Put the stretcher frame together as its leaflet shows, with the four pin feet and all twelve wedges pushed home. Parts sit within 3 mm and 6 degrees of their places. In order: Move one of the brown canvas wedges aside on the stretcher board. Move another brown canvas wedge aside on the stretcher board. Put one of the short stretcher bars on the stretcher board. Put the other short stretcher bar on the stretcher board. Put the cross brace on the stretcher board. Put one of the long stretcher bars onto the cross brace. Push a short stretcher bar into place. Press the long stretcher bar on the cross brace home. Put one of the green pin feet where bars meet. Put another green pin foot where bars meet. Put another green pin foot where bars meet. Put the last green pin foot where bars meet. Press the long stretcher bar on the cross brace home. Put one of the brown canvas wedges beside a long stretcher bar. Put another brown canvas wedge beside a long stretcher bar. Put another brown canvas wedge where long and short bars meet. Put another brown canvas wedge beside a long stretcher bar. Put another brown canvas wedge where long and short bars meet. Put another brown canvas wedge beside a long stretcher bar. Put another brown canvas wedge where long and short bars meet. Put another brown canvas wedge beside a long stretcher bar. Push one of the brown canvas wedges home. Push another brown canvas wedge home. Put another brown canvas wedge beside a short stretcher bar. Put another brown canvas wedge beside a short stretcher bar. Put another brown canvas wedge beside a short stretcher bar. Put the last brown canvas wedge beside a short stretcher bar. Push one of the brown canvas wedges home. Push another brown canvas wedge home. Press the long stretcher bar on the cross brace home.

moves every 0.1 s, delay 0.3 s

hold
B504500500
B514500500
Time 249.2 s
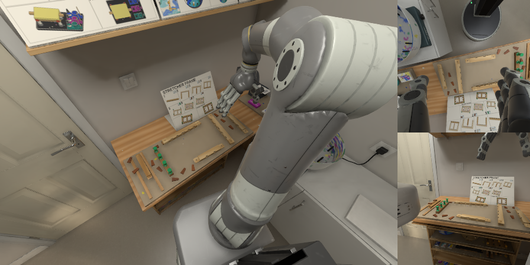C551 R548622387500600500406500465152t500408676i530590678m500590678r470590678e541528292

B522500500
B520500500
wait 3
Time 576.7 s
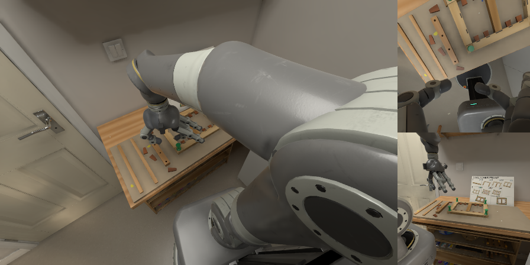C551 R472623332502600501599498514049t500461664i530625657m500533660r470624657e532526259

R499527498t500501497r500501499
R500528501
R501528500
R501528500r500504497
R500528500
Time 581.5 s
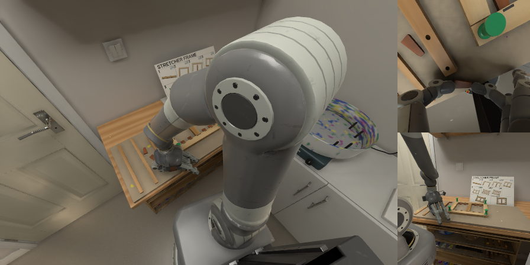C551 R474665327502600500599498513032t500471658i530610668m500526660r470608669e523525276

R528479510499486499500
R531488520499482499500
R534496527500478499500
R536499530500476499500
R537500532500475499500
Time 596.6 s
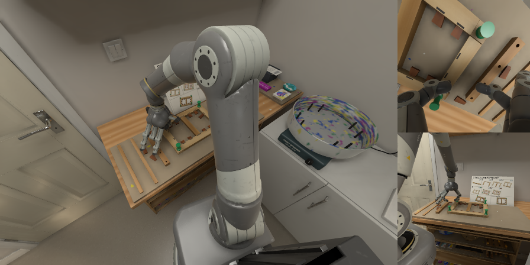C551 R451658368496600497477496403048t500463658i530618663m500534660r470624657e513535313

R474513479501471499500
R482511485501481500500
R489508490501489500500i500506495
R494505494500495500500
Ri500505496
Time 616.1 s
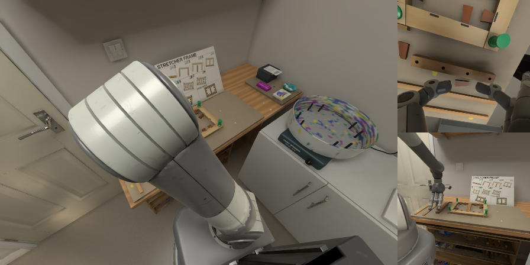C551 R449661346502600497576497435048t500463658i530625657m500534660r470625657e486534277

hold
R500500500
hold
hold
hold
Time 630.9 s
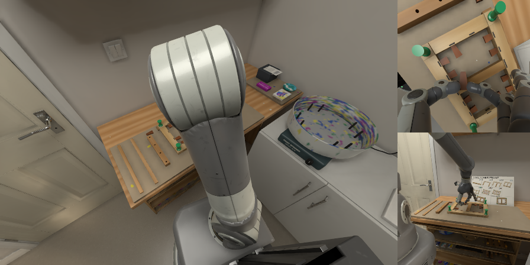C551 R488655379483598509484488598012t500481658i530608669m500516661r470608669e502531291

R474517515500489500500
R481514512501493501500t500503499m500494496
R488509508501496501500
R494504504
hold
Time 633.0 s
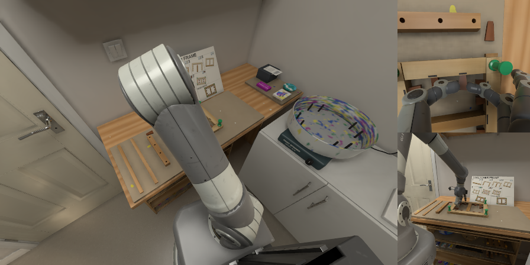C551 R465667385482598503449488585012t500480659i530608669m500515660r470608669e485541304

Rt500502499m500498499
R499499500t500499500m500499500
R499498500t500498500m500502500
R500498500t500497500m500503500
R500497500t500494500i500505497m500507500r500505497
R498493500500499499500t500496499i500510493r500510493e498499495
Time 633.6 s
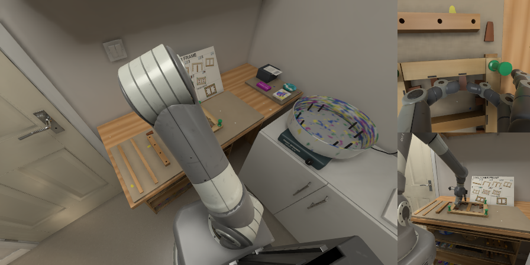C551 R464667385482598503449488585012t500480659i530608669m500515660r470608669e485541303

R494485499501497498500i500512492r500512491e499497491
R489478499502494497500i500510492m500502500r500510492e501495488
R478478498503488495500i500506495r500507494e495498487
R466483497504483492500t500497500i500503497m500504500r500505496
R457494496506479490500t500496500m500504500
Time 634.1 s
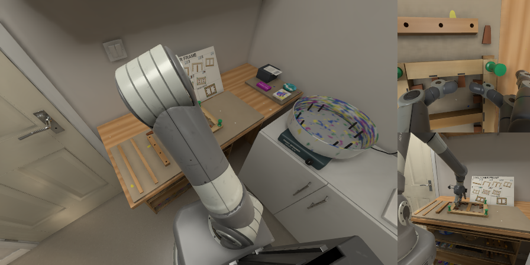C551 R463663385483598504447488584023t500475658i530618663m500522660r470616664e486540301

R455504496508478490500
R461513497508480492500i500505496
R469518497507484494500
R479516498505490496500i500503497
R487511499503494498500
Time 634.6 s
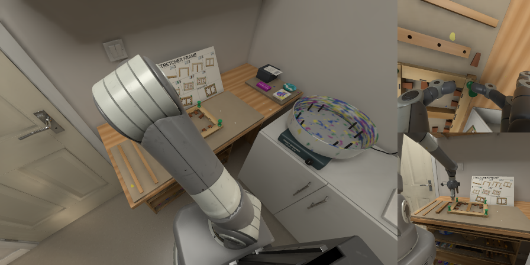C551 R445657384495599510422490561030t500472658i530621660m500526660r470625657e478542295

R494506499
R498502500
hold
hold
hold
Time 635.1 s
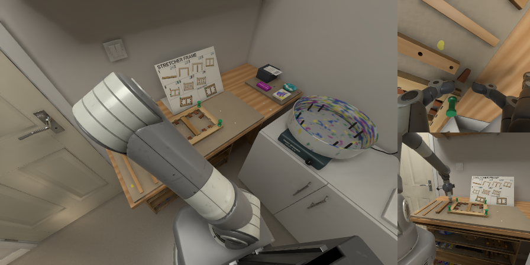C551 R434664383500599517411492546032t500471658i530625657m500526660r470625657e471547293

R501503500500499500500
R501507500
R500511501
R500513501
R500510500500499500500
R501505500e496503499
R501501500e497502498
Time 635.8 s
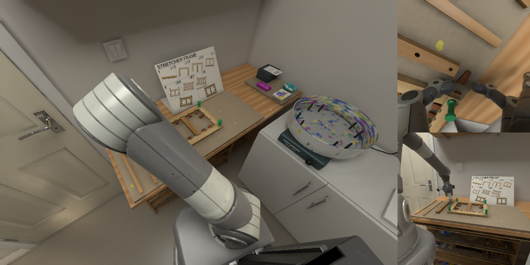C551 R434667383500599517411492545032t500471658i530625657m500526660r470625657e470548294

hold
hold
Rt500505500m500496500
Rm500495500
Rt500505500m500495500
Rt500503500m500495500
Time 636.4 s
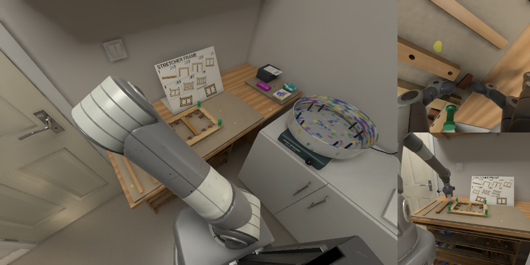C551 R435670383500599517411492544032t500471658i530625657m500526660r470625657e468549295

Rt500503500m500495500
Rt500503500m500495500
Rt500504500m500495500
Rt500504500m500495500
Rt500504500m500498500
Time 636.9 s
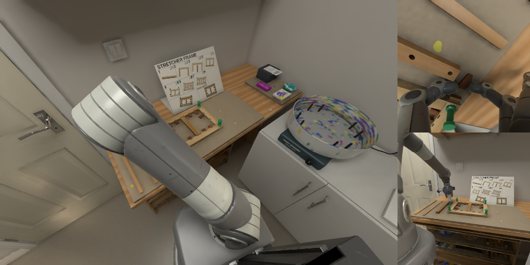C551 R435670383500599517411492544019t500477658i530625657m500519660r470625657e469549295

Rt500500499i500499501m500498499r500499501
Rt500501498i500494505m500496498r500495504
Ri500493506r500494505
Rt500503498i500492506m500495498r500493506
R500500500i500492506r500492506
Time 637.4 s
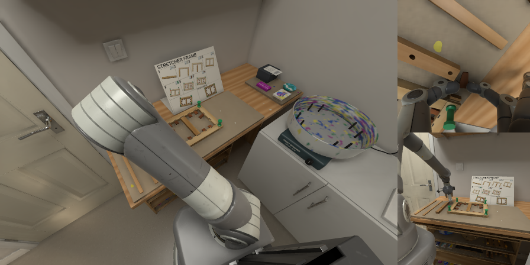C551 R435670383500599517411492544013t500479659i530625657m500516661r470625657e469549295

Rt500503499i500492506
Ri500493505
R500497500r500496503
R500492500
R499482499500502500500
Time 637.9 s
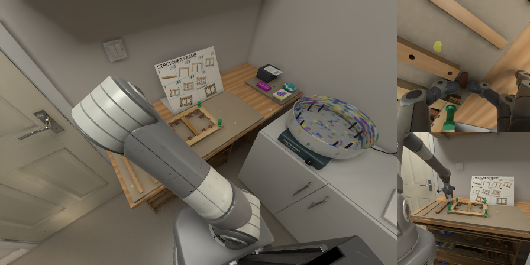C551 R434670383500599517411492544013t500479658i530612667m500515660r470613666e469549295

R498474497500506500500
R494477492500516500500
R489485487500526500500
R485494483500534499500
R484502481500537499500e473520480
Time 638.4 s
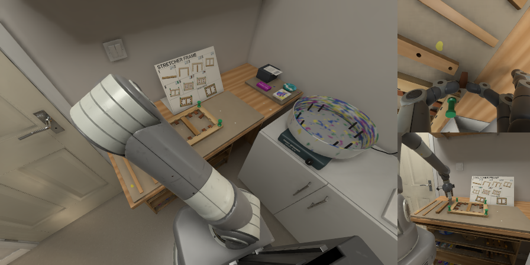C551 R434661382500599517414492551013t500479658i530609669m500515660r470610669e470547290

R487510486500530500500e475521486
R492517491500520500500
R497519496500510500500
R499516499
R500510500
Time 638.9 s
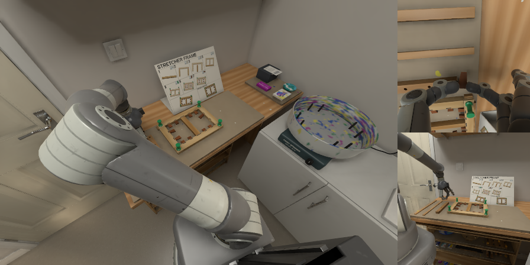C551 R427660374510598515453491588013t500479658i530609669m500515660r470609669e461553283

R501504500
hold
R500500499
hold
R500500500
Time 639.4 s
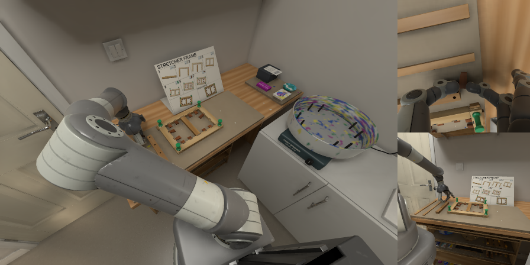C551 R426667373511598514461492592013t500479658i530609669m500515660r470609669e457557282

hold
R500502500
R500504500
R500505500499500500500
R500504500
hold
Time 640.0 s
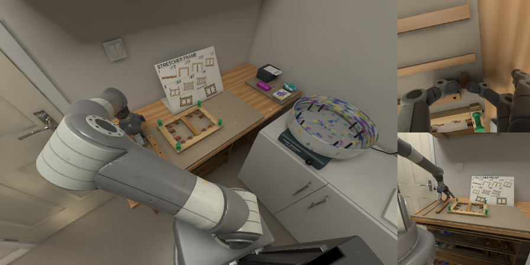C551 R426668373511598514461491592013t500479658i530609669m500515660r470609669e456558282

hold
hold
Rt500502499m500498499
Rt500501500m500499500
R500499501t500498500m500502500
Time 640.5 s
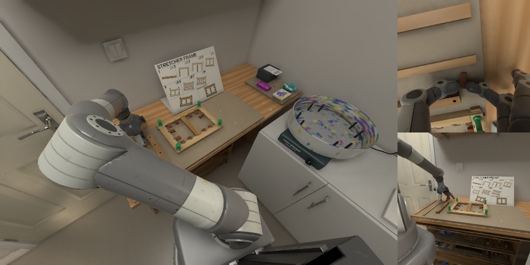C551 R426669373511599513461492592013t500479658i530609669m500515660r470609669e456558283

R500498501t500497500m500503500
R501498500500501502500t500495500i500501499m500506500r500501499
R501497500499502505500t500492500i500508494m500511500r500508494
R502495500496504511500t500495500i500512492r500511491
R502493501494506517500t500501500i500511492m500502500r500511491
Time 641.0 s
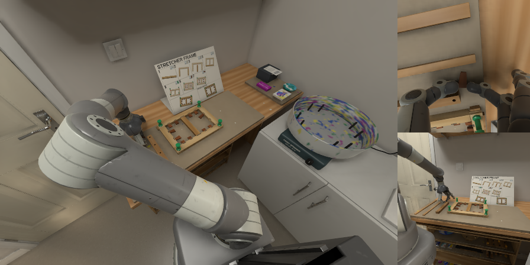C551 R426669373510599513461492592017t500477658i530609669m500517660r470609669e456558283

R503491501494507521500i500508494r500508494
R503491500495507522500r500505496
R502493500496506517500t500501500i500503497
R501495500498503509500r500501499
R500498500499501504500
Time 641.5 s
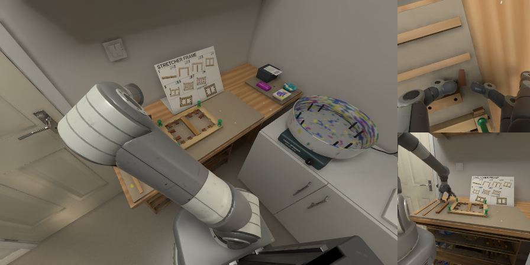C551 R426666373484599505473491596026t500474658i530623659m500524660r470623658e467549289

R500499499
Re497501499
hold
hold
hold
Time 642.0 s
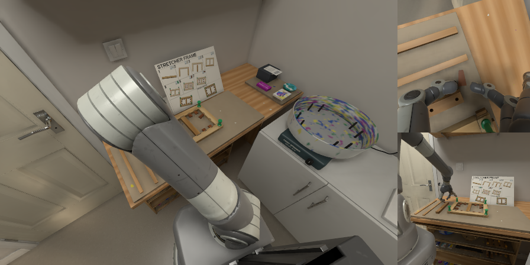C551 R426664373472596503478490597025t500475658i530624657m500523660r470624657e475544293

hold
hold
R500502500500497500500
R500505501500494500500
R500510501500492500500
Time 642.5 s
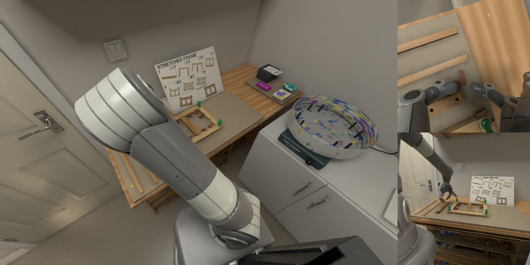C551 R426664373472596503478490597025t500475658i530624657m500523660r470624657e474544292

R500514500500492500500
R500511500
R500505500
R501502500
hold
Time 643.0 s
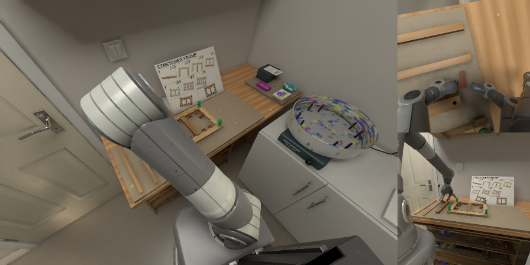C551 R426669373472596500467490594025t500475658i530624657m500523660r470624657e473546296

R500500500
Rt500504500m500495500
Rt500505500
Rm500495500
Rt500504500m500495500
Rt500503500m500495500
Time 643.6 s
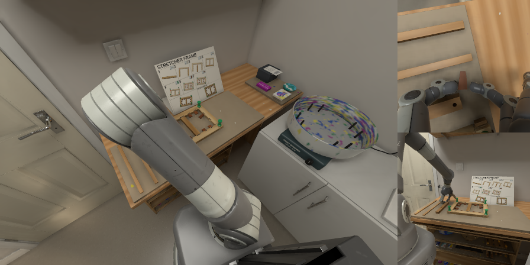C551 R426670373472596500467490594019t500477658i530624657m500520660r470624657e472547296

Rt500504500m500495500
Rt500500499m500498499
Rt500501498i500496504m500496497r500496504
Ri500493506r500493506
Rt500503498i500493506m500495497r500493506
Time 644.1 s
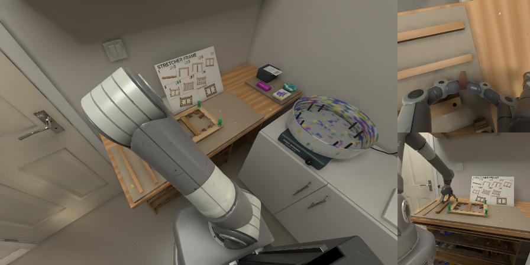C551 R426669373472596500467490594012t500481659i530624657m500516661r470624657e473546296

Ri500493505m500495498r500495504
Rt500503499i500493505r500495504
Ri500493505
Ri500494504r500497502
R500497500
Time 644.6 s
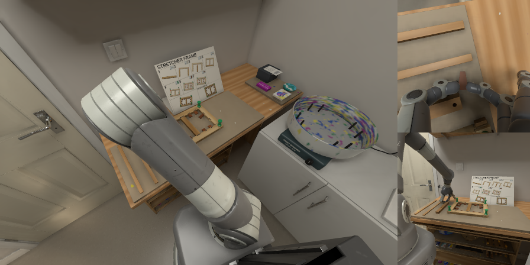C551 R426670373472596500467490594012t500480658i530615665m500515660r470616664e472547296

R500493500
R502484500500501500500i500498501r500497502
R505476502500505500500
R515477504500514499500
R524483506500525499500
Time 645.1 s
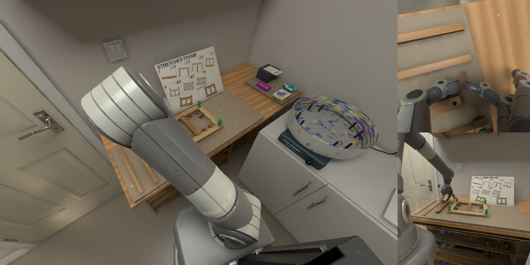C551 R426667373472596500467490594012t500480658i530609669m500515661r470613666e473546296

R533491510500534498500e501494479
R540497512500541498500r500498501e493500478
R542500513500544498500
R543500513500545497500
R542500514500544497500
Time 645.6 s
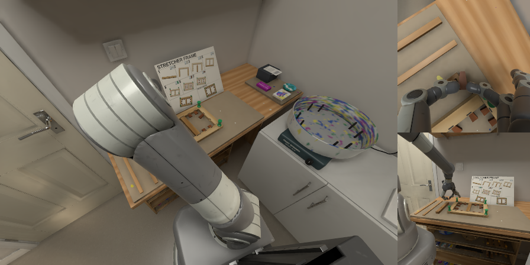C551 R439658377476596512510491599012t500480658i530607669m500515661r470610668e477541288

R542501514499544497500e466525489
R543501514499545497500
R542501515499544498500
R542500516498544498500
R544501516498545498500
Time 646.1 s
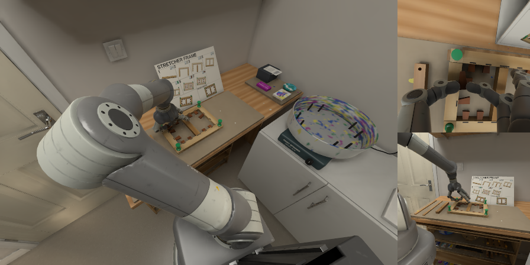C551 R463658385496597523581490557012t500480658i530607669m500515661r470608669e467547280

R543501515498544499500
R543500515498544499500
R543501516498544500500
R542504515498542500500
R538509513498538500500
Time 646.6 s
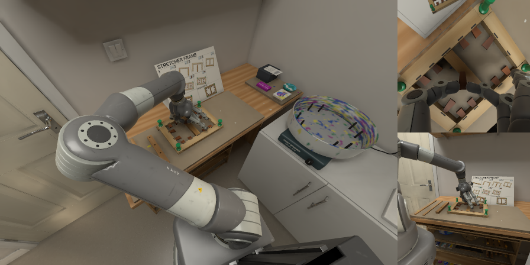C551 R487658393515598514597489476012t500480658i530607669m500515661r470608669e452565288

R532512511499533501500
R523512508499523501500
R516509505500514500500
R508505503500507500500e500510509
hold
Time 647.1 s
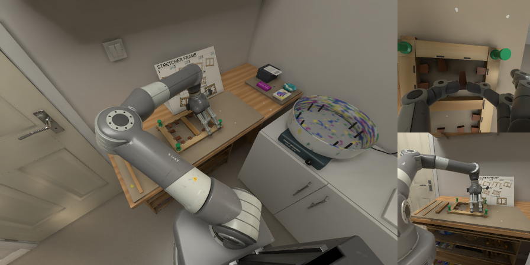C551 R508663400518598497554487417012t500480658i530607669m500515661r470608669e451581314

R500500500
hold
hold
R500500500
hold
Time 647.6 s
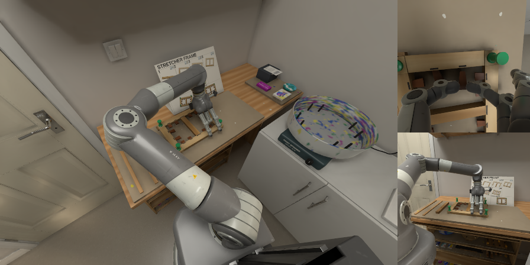C551 R510664401518598496549487414012t500480658i530607669m500515661r470608669e451584317

hold
R501502501
R502505501500501500500
R503506502
R504505503
R505503504
R506502503
R505501501
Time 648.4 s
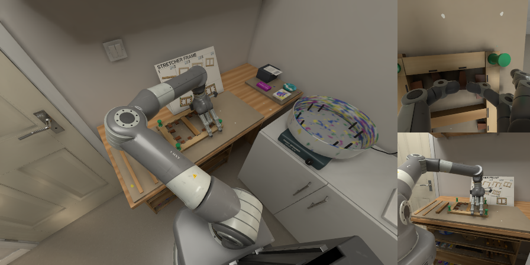C551 R511666401518598496548487413012t500480658i530607669m500515661r470608669e452585318

R504501500
hold
hold
hold
R501499500t500501499m500498499
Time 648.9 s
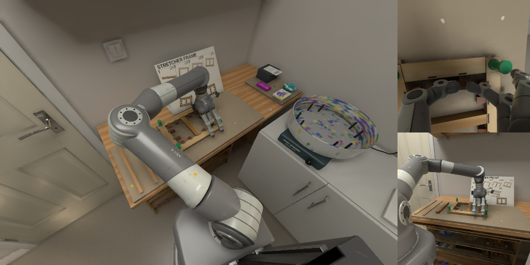C551 R513667402518598496548488413012t500480658i530607669m500515661r470608669e453585320

Rt500500499m500499500
R501499500t500498500m500502500
R500498500t500497500m500503500
R499495500t500495500i500502499m500507500r500502499
R499490500i500509494m500507500r500509494
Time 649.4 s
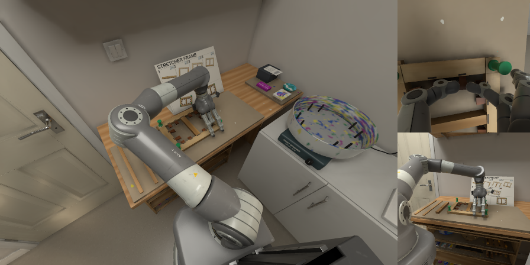C551 R514667402518598496548487413012t500480658i530607669m500515661r470608669e453585320

R498481501501499501500t500498500i500512491r500512491
R497473501501499502500i500512491r500511491
R497475500501499501500i500509493r500508494
R498483500m500500499
R498492500r500502498
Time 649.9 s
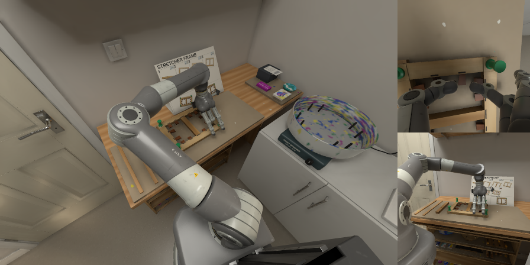C551 R513660403517598497549489414024t500475658i530617663m500523661r470618663e454580318

Ri500501499r500501499
R501499500i500501499
hold
hold
hold
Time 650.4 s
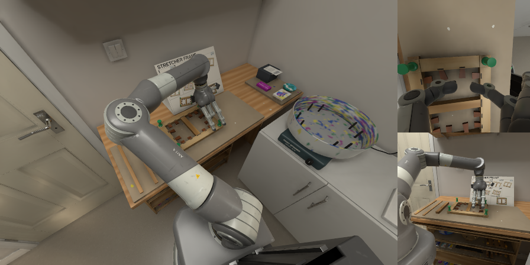C551 R512654403517599498550490414025t500475658i530624657m500523660r470624657e455578317

Rt500498503m500502503
Rt500485513m500517513
Rt500461521m500541520
Rt500445516m500554515
Rt500452505m500547504
Rt500468497m500527498
Rt500484496m500512497
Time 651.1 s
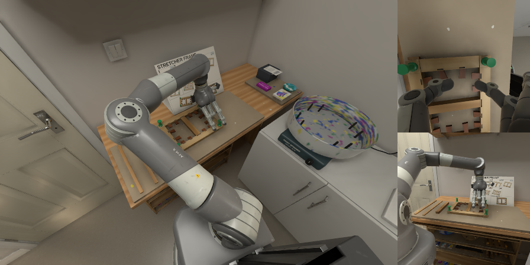C551 R512654403517599498550490414079t500450676i530624657m500552679r470625657e455578317

hold
Rt500497499
Rt500507500m500492500
Rt500511500m500488500
R499500500500499501500t500510499m500489500
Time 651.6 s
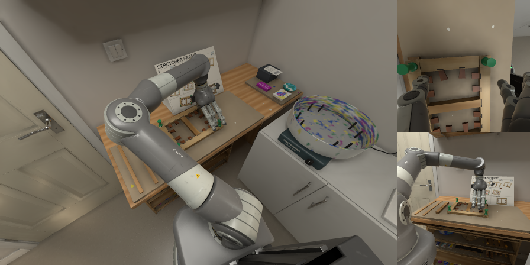C551 R512654403517599498550490414152t500408676i530624657m500590678r470625657e455578317

R499501500t500509499m500489500
R499501500t500507499m500489499
R499502501t500507500m500489500
R498502501501499501500t500507500m500489500
R498502500t500507500m500488500
